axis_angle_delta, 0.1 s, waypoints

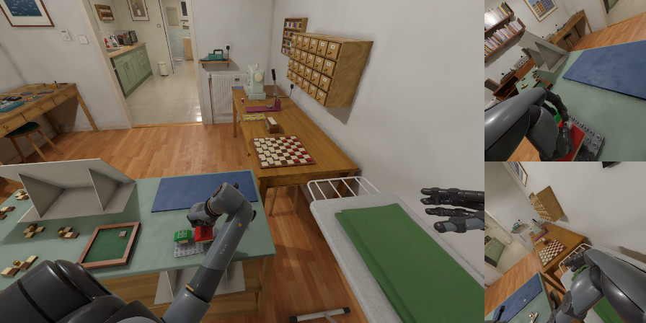R 506 -163 396, -2 88 -47, 96 -11 -25, 96, tips 17 -13 122, 29 106 124, 6 107 125, -18 107 121. L 422 374 77, 1 1 -100, 23 -97 -1, 3, tips 17 -32 107, 25 -57 109, 6 -45 63, -13 -42 57. Camera 126 43 684, 69 39 -60, 49 -87 0

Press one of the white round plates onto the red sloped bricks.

right position: 0.0 0.0 0.0; rotation: -0.05 0.01 1.00 0.2
left position: 0.1 0.2 0.0; gripper: 0.0; thumb: 0.1 -0.6 -0.2; index: 0.0 0.5 -0.3; middle: 0.0 0.0 0.1; ring: 0.0 0.0 0.0
